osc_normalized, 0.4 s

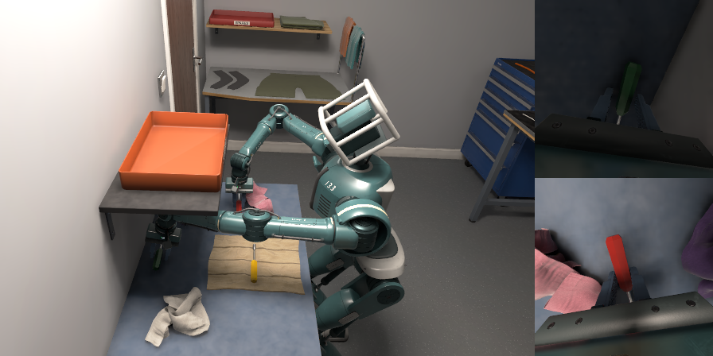R 424 -206 17, 0 1 -100, 100 4 0, 24. L 689 102 20, 23 2 -97, 97 4 23, 39. Base. Camera 387 1086 1028, -5 -83 -56, -100 2 6

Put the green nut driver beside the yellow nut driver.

[0.000, 0.000, 0.000, 0.000, 0.000, 0.000, 1.00, 0.000, 0.000, 0.000, 0.000, 0.000, 0.000, 1.00, 0.000, 0.000, 0.000]
